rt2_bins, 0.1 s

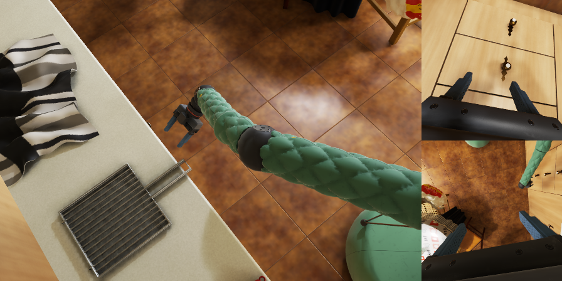R 894 28 1022, 0 0 -100, 0 100 0, 110. L 925 539 134, 0 81 -59, -100 0 0, 78. Camera 295 730 1485, 36 -20 -91, -61 -79 -6

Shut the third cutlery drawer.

1 128 128 128 128 128 128 0 128 128 128 128 128 128 74
